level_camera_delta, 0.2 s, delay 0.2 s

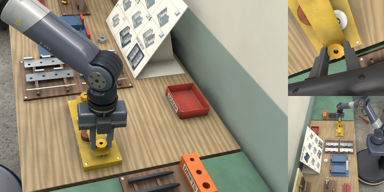R -42 655 594, 0 100 0, 98 0 20, 28. Base. Camera 719, 6 64 77, 99 -10 0

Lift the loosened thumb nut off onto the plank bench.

R500497500500403501472 B500500500
